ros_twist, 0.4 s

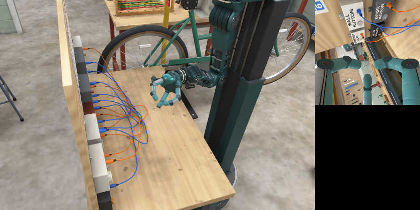R 451 177 271, 75 60 -28, -60 42 -68, 30, tips 0 -23 136, 20 12 136, -20 12 136. Base. Camera 796 858 938, -33 -67 -66, -91 41 5

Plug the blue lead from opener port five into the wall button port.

finished: true
